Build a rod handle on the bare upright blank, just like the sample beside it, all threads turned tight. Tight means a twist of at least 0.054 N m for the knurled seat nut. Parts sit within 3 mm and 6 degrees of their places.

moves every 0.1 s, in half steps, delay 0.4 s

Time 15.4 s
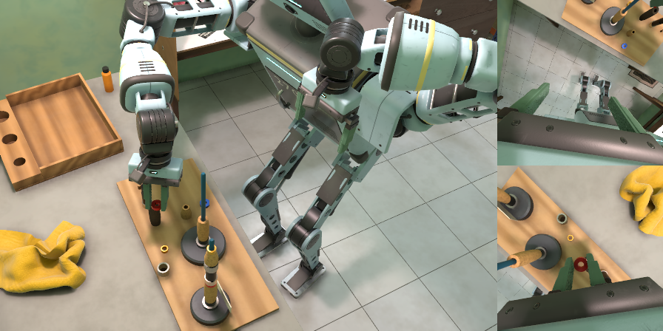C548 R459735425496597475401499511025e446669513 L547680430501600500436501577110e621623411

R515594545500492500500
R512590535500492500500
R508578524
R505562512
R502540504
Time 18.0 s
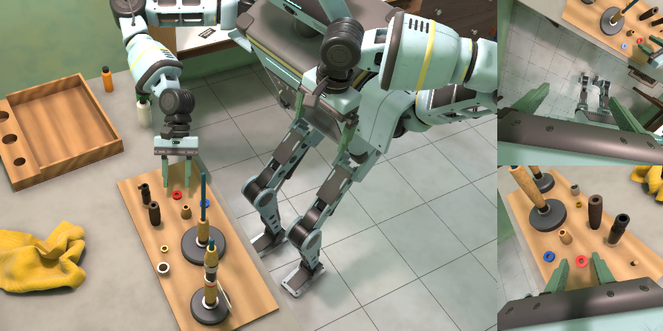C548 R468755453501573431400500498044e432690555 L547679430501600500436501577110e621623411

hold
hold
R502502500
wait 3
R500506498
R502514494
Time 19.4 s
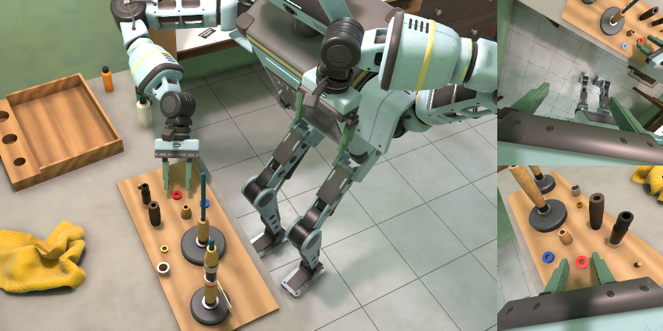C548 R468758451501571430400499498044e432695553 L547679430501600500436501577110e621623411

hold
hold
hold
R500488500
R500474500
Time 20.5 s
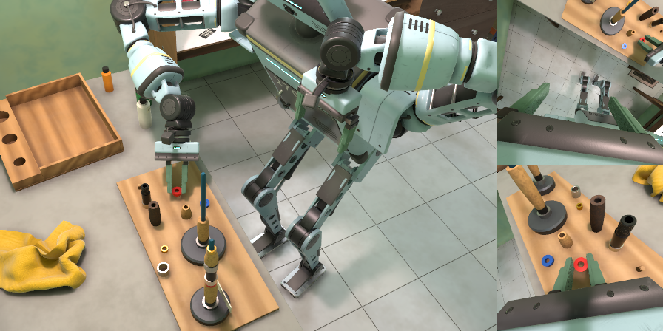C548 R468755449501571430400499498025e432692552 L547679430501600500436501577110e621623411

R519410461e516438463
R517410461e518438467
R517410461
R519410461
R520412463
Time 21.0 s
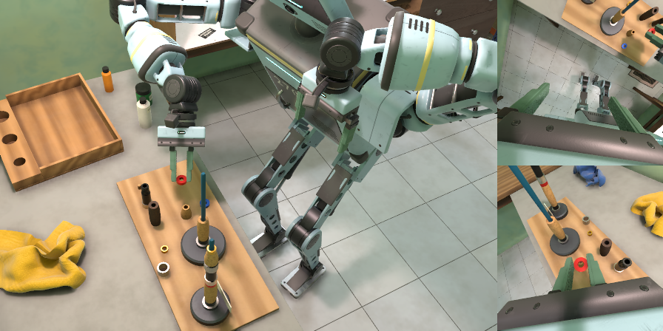C548 R473732440501571430400499498025e434676543 L547679430501600500436501577110e621623411

R519412461
R521414454
R525422448e533456458
R528438444
R528458444
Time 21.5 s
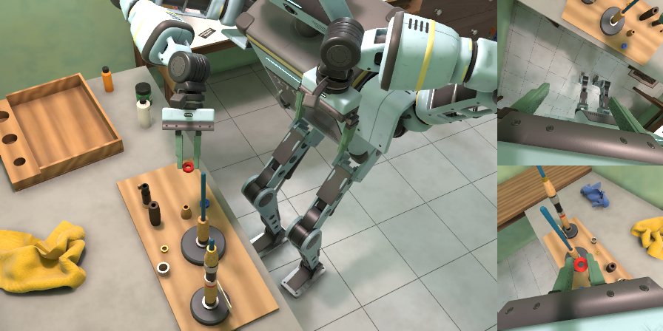C548 R478708429501571430400499498025e439661534 L547679430501600500436501577110e621623411

R521480454
R512492469
R505498486
hold
hold
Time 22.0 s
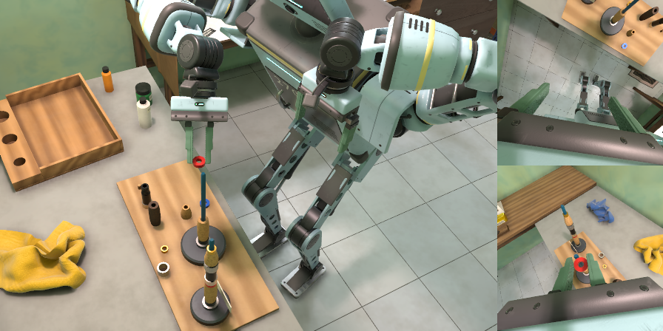C548 R485689415501571430400499498025e448651522 L547679430501600500436501577110e621623411

R500508500
R500518500
R500522500
R498522500
R500526500
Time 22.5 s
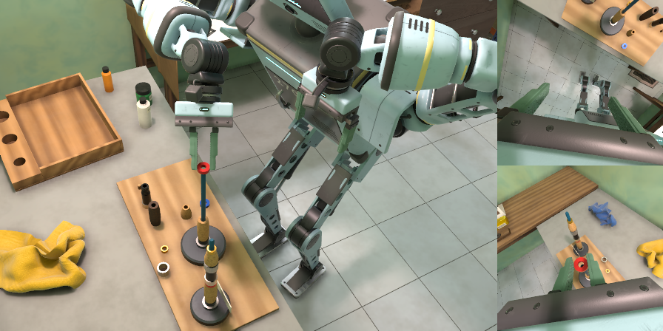C548 R486688411501571430400499498025e450651518 L547679430501600500436501577110e621623411

R500532500
R500552500
R500572500e491528493
R500586500e491534491
R500592500e491544487
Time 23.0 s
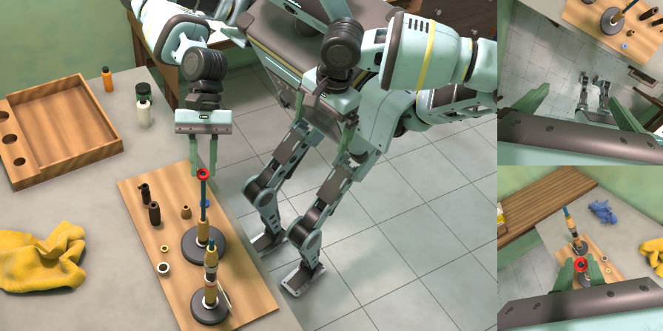C548 R486694411501571430400499498025e449653518 L547679430501600500436501577110e621623411

R500594500e487550491
R500588500e489550491
R500574502e493544490
R500556502e496532494
R500534500
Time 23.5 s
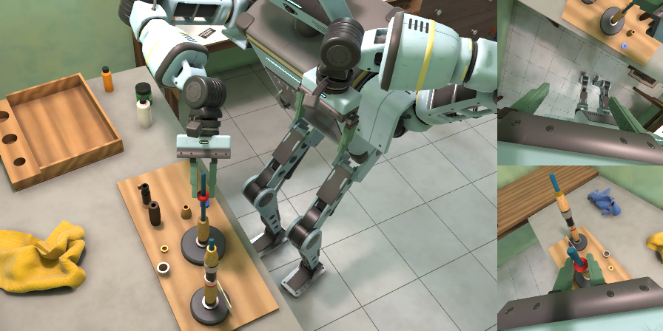C548 R486713411501571430400499498025e447662515 L547680430501600500436501577110e621623411

R500518500
R500506500
hold
hold
R500500500500500498519
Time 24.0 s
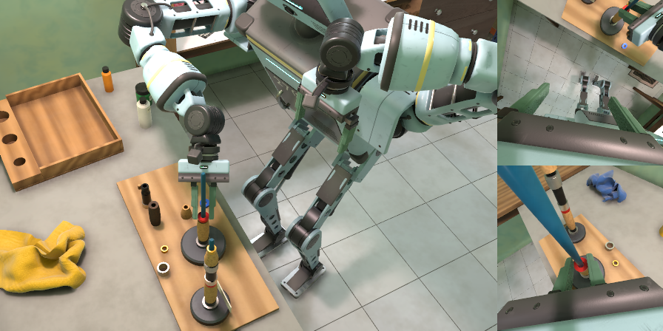C548 R486732411501571430400499498025e445673513 L547679430501600500436501577110e621623411

hold
R500500500500500500500
R500500500
R500500506
R499500516
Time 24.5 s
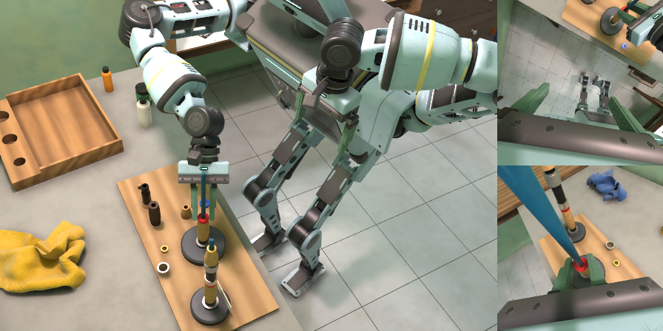C548 R486732411502571429400500498041e445673513 L547679430501600500436501577110e621623411

R496500534
R494500559
R477500570
R451502569
R430504565
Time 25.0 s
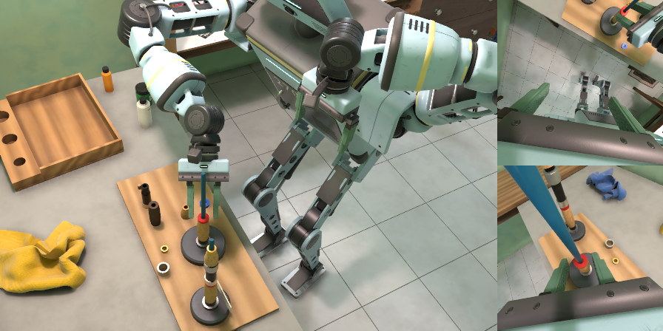C548 R486732415501571429400500498044e443673516 L547679430501600500436501577110e621623411

R422504559e476490588
R420502555e484484585
R420504555
R422516555
R423526551
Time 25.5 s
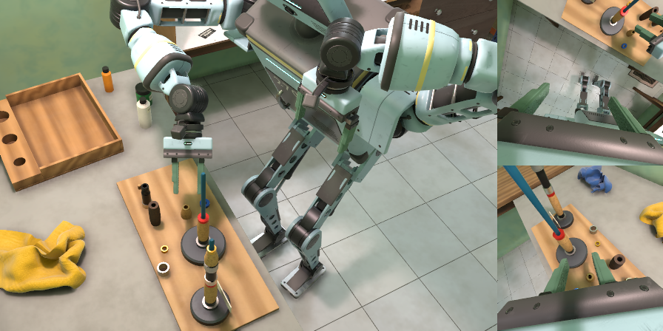C548 R472733433501571429400500498044e435673537 L546679430501600500436501577110e621623411

R437546540
R458560527
R477558514e497528508
R492542505e498520498
R498524502
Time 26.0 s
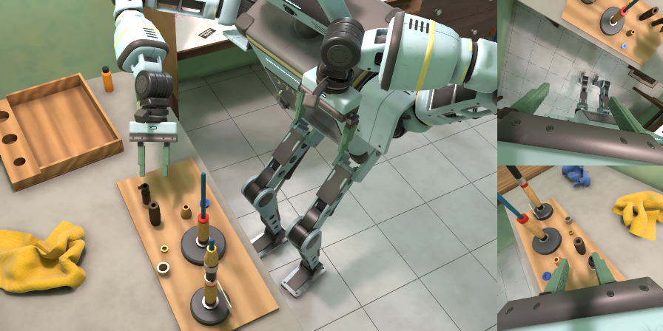C548 R452739447502571429400500498044e433674557 L547679430501600500436501577110e621623411

R500510500
hold
hold
hold
R501508490
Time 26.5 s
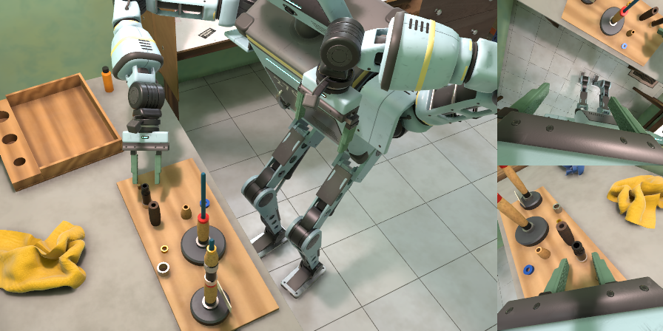C548 R449748449502571430400500498044e432679557 L547679430501600500436501577110e621623411

R501518482
R502528472
R502534466
R502530472
R501518482500502500460
R499506492500502500460
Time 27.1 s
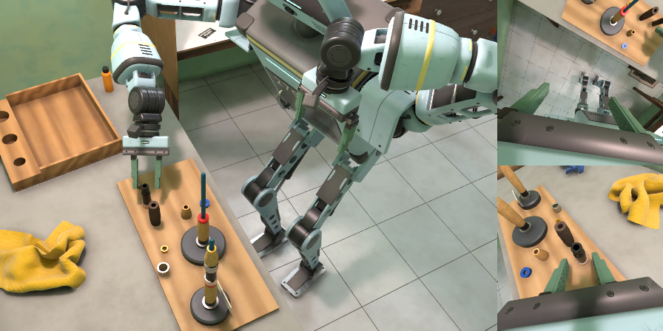C548 R449752446502571430400500498044e432682553 L547679430501600500436501577110e621623411

R500500498500500500463
hold
hold
hold
R500486500
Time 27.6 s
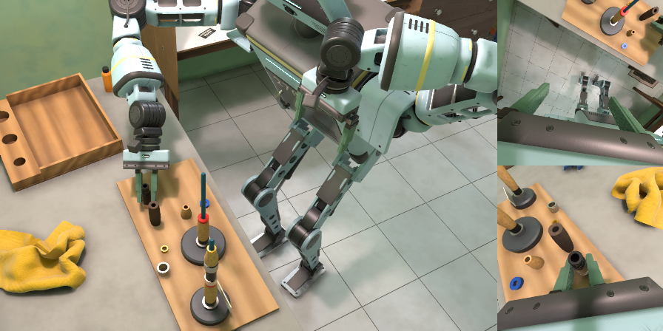C548 R450756441501571430400500498022e432686548 L547679430501600500436501577110e621623411

R500470500
R504444498
R510420493e504438502
R521406485
R532406474
R540408467
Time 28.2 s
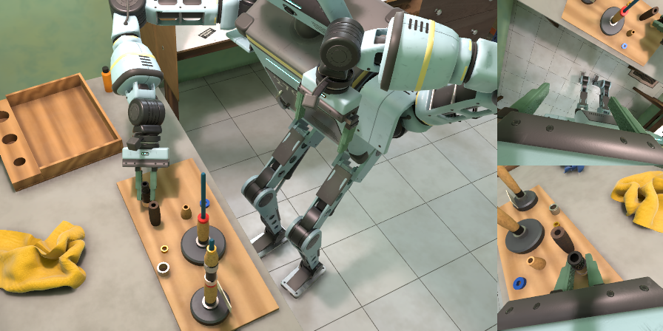C548 R450752441501571430400500498021e432681549 L547679430501600500436501577110e621623411

R540406467
R540404467e522438470
R540406467
R542406465
R542406465
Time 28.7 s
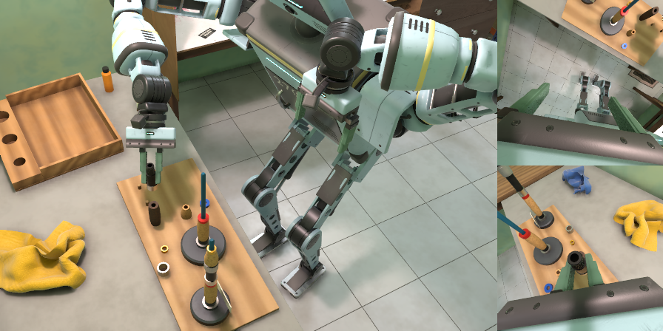C548 R456729436501571430400500498021e435668546 L547680430501600500436501577110e621623411

R540404465
R540406467e532454468
R544410465e538452465
R547416461e533470456
R553430454e528488446
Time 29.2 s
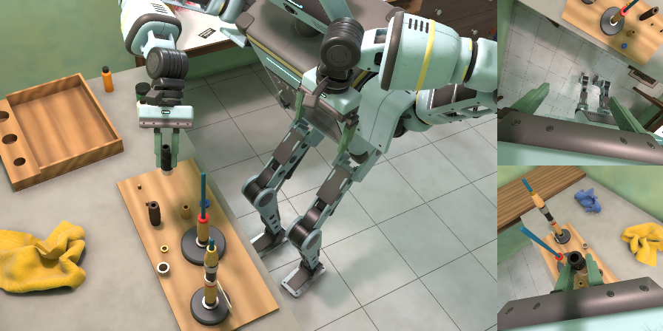C548 R467703427501571430400500498021e441654537 L547679430501600500436501577110e621623411

R553450454
R542474463
R528490476
R513496489
hold
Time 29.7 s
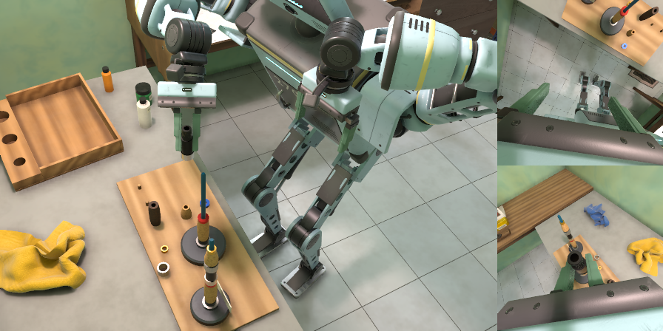C548 R479680416501571430400500498021e450644526 L547679430501600499436501577110e621623411

R500500500
hold
R500504500
R500512500
R498524500500498500500
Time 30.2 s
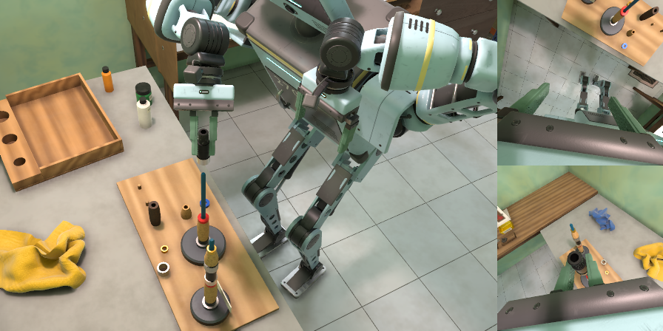C548 R486676410501571429400500499021e454643519 L547679430501600500436501577110e621623411

R498536498
R500544500
R500538500
R500526500
R500522500
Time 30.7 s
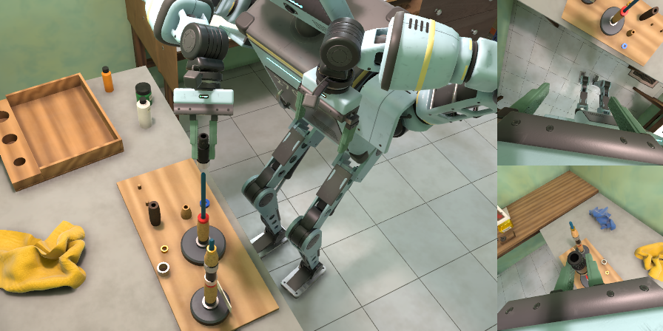C548 R486681410502571430400500497021e453645519 L547679430501600500436501577110e621623411

R500528500
R500546500e496510498
R500564500e496514494
R500580500
R500590500
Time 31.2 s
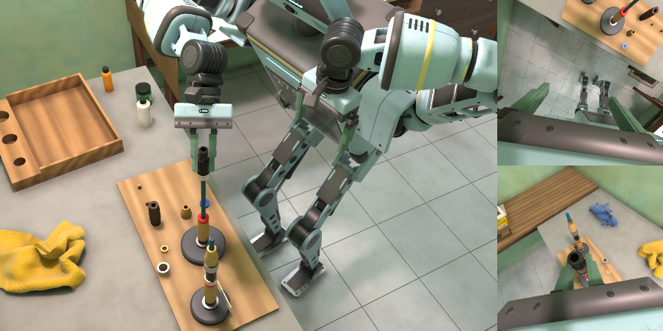C548 R486690410502571430400500498021e452648518 L547679430501600500436501577110e621623411

R500594500
R500590500
R500574500
R500556500
R500534500
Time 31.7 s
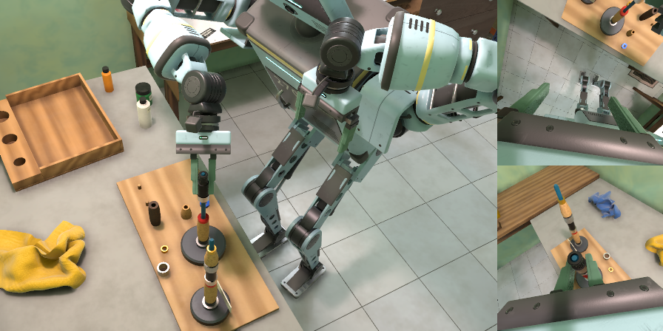C548 R486712410502571430400500497021e449656515 L547679430501600500436501577110e621623411

R500518500
R500508500
hold
hold
R500502500500500500519
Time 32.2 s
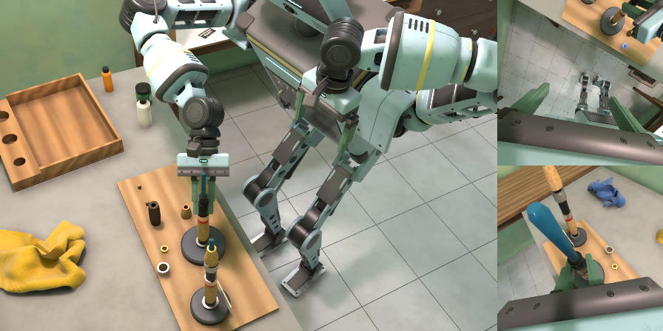C548 R486725410502571429400500497021e448664513 L547679430501600500436501577110e621623411

hold
hold
R500500500
R500496504
R499488512
R498474526
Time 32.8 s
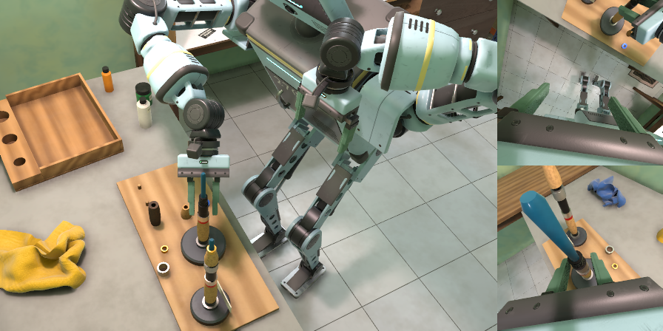C548 R486725410502571429400500497040e447664513 L547680430501600500436501577110e621623411

R497462542e491466539
R477474548502500500510e483474549
R451508541504500500500e475500550
R435544520504500500500e478520532
R433564492506500500500
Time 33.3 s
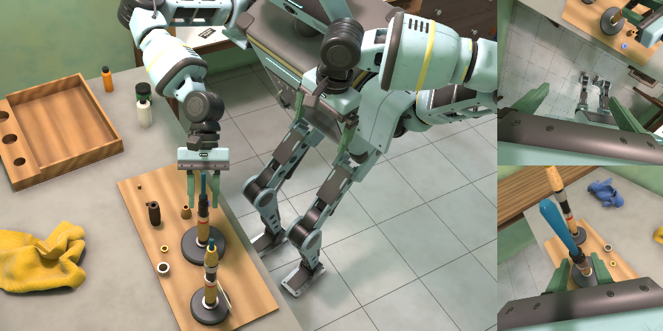C548 R486722414502571429400500497040e446662515 L547680430501600500436501577110e621623411

R448568465
R464568444504500502500
R474568436504500502500
R478568433506502500500
R480566437506502500500
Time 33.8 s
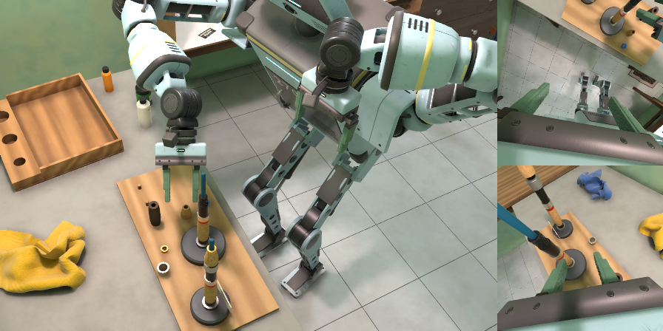C548 R472729419502573432400500497050e442663524 L546679430501600500436501577110e621623411

R484558443
R487546455502500502500
R492530468
R497514482
hold
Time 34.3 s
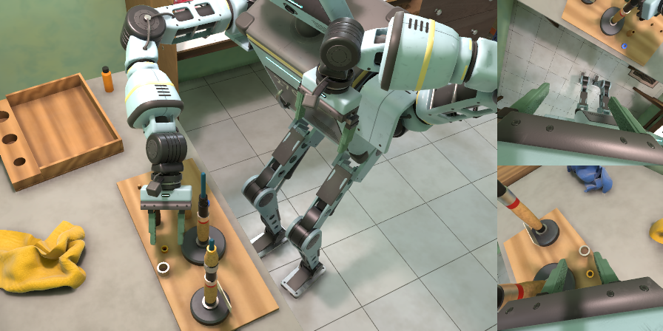C548 R465747403501577436400500498050e447676509 L547679430501600500436501577110e621623411

R500500498
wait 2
R500508496
R499518492
R499530490
R499534488
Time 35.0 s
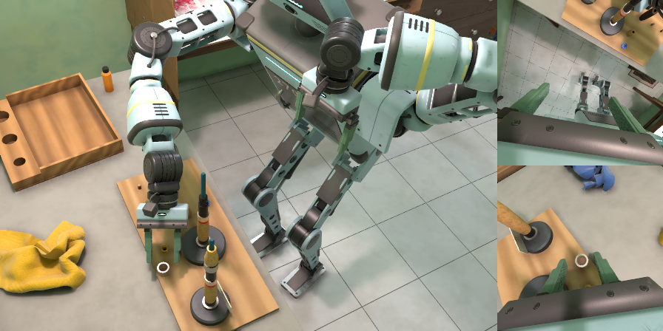C548 R464753397501577436400499498050e451683503 L547679430501600500436501577110e621623411

R499528488
R501518492500500500460
R500508496500500500460
R500502500500500498460
R500498500500500498463
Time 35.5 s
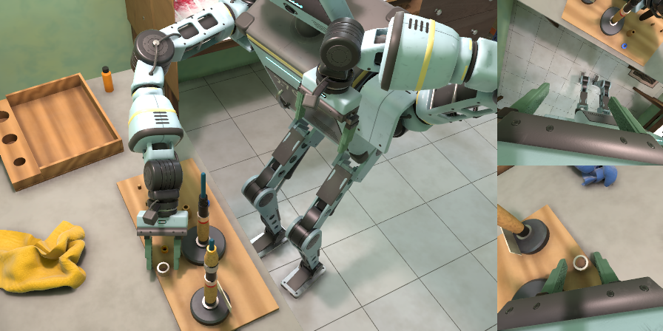C548 R464760394501577436400499498050e453689500 L547679430501600500436501577110e621623411

R500498500500500500500
hold
hold
hold
hold
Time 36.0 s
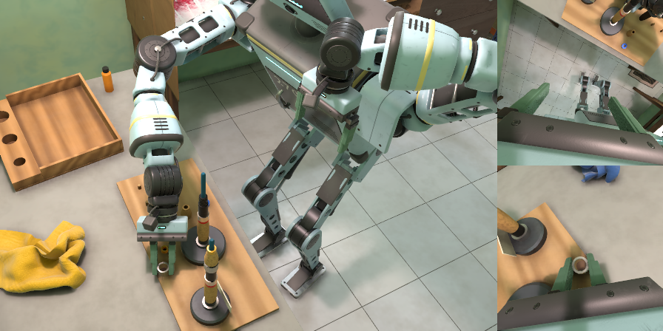C548 R464761394502577436400500498026e454690500 L547679430501600500436501577110e621623411

R500486500 L492502495500502504460
R500470500 L483506489501506508460
R500442500 L471510482499510516460
R500420500e495446508 L460514475499514522460
R500402500 L452518473500516528471
R502396502 L448522473500518530500
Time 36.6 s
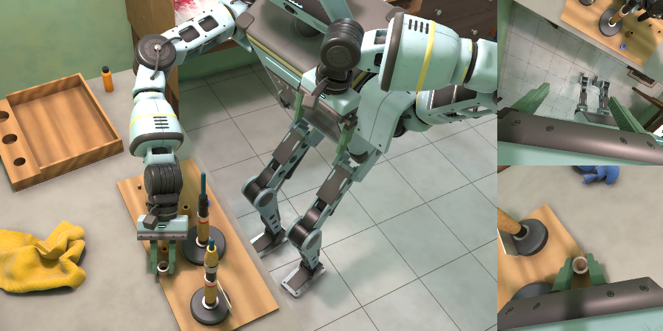C548 R464758393501577436400500498026e453688500 L545680429498600500438499578095e621623410

R502392502 L448526475500520532500
R504392504 L449530479498520532500
R513394509 L451532483498520530500
R521396517 L453534485500518530500
R530400524e507434522 L455538491500518532500
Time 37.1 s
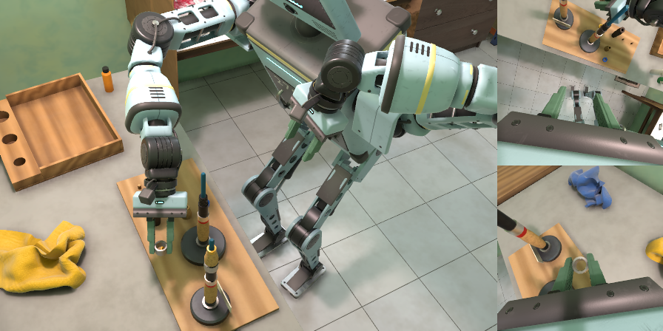C548 R464735394501577436400500498026e452676502 L533685423476597502451486586052e621629404

R538404530 L456540495500520532500
R546410535 L458544497500520530500
R551416539 L458546499500518530500
R555432542 L458546501498518532500
R557450542 L462546503498518532500
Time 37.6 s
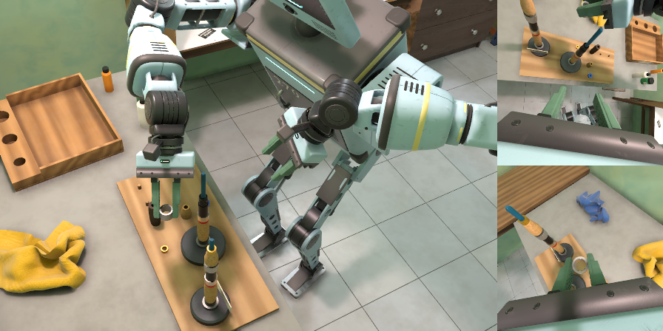C548 R470704399501577436400499498026e453657509 L519696419448585510476474594052e622642394

R544474535 L464544502500518528500
R530490524 L468540502500516524500
R513500511e506486506 L476528502499512518500
Re506490502 L486516501501506512500
L496508500500502506500
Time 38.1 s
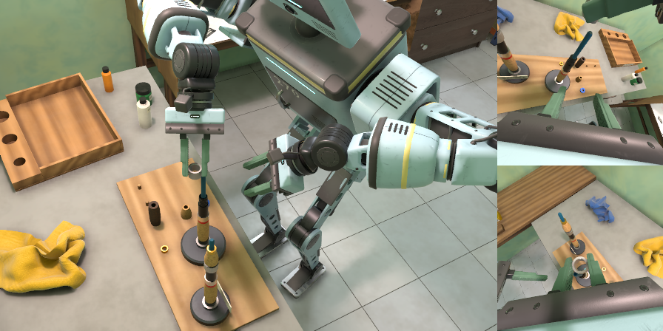C548 R483688409501577436400500498026e455646515 L509707420430569519499472596052e620650388

hold
hold
hold
R502510498 L496504500500502504500
R502518498498500500500 L492510501501506508500
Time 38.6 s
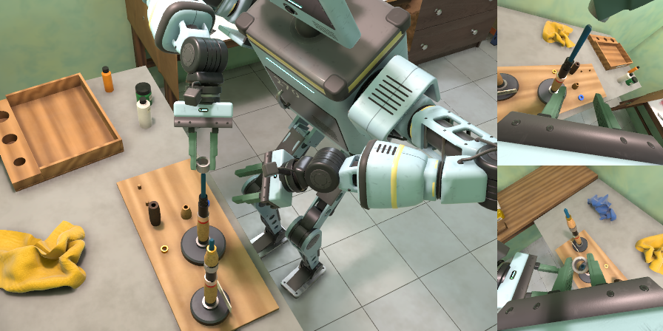C548 R486687411501577436400500498026e456643517 L505713420424559525510472596052e616655384

R500522498 L484520495501510516500
R498520500 L477524489499512522500
R500518500 L477522484499510522500e474498496
R500512500 L483516485499512518500e468474502
R500510502 L487512489499512516500e474486500
R500516502 L489516485499516518500e478508493
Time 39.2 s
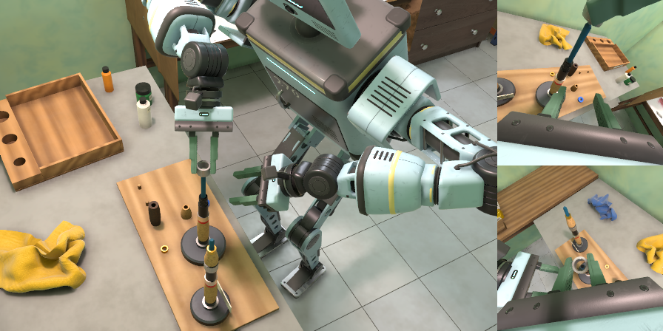C548 R486690411501576435400500498026e455644517 L503715420421554529516473595052e615658383

R500538498 L484518471500516524500e473518490
R500554498 L479516461500518528500e465522488
R500562500 L479514459500518530500
R500556500 L480512469500520530500
R502542500 L475506490500520532500
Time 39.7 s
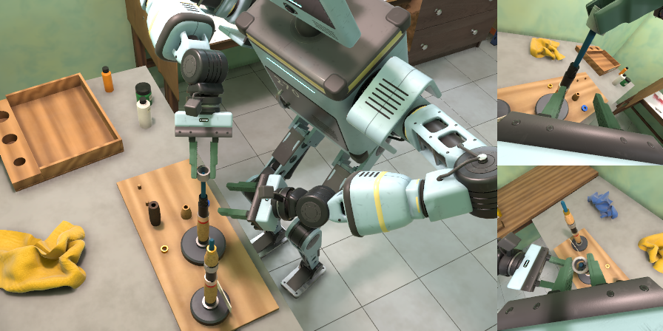C548 R486695411501576435400500498026e455645516 L498720416416540538531477592052e608657382

R500530502 L471500510500518532500
R500526502 L469496520500516528500
R500526500 L471496522500514524500
R500520500 L479496517501510518500
R500514500 L489498511501506510500
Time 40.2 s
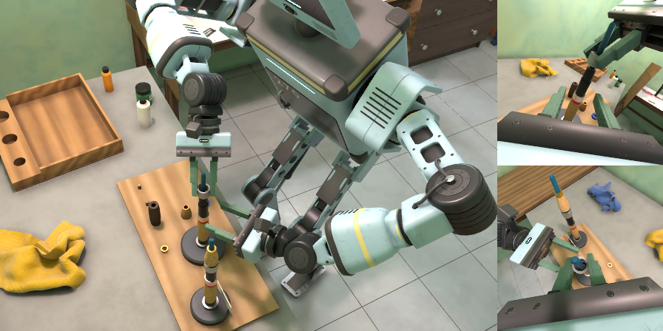C548 R486710411501576435400500498026e453650514 L492723409417514555554490584052e596668378

L494498506
R500504500
hold
hold
L506504500500500500474
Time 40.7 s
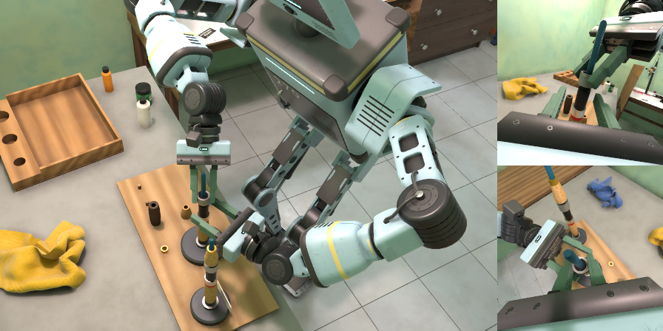C548 R486714411501576435400500498026e452652513 L486722413422500563563500578052e588673377

L508506501498500500500
R500504502 L502504496
R502504502 L489500493
L470500508
L454500525e464514502
R504504502 L442500534e464524500
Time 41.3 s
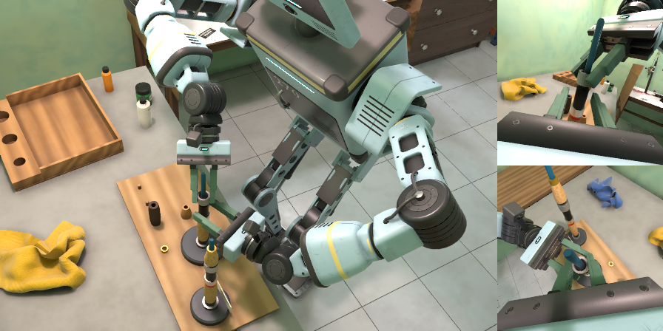C548 R486714411501576435400500498026e452652513 L487723414422501563563500578034e589673377

L448500534e466522502
R502502500e504494498 L474500530e484512501
R500502496 L505500522e510506497
L530498500
L546502475
